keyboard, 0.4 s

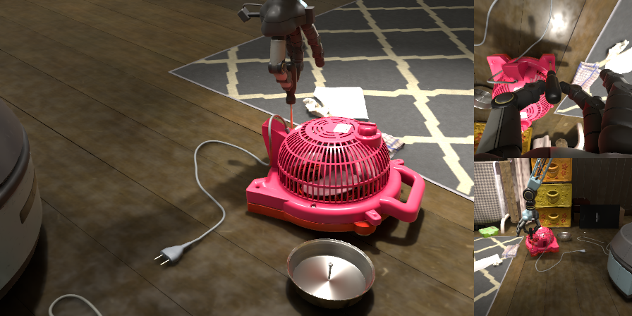R 122 487 1112, 16 99 -1, 46 -7 89, 19, tips 0 -24 174, 30 95 176, 0 19 177, -30 95 176. Camera 707, 1 53 85, 100 -1 0

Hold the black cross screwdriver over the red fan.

> a1 k2 q15 x15
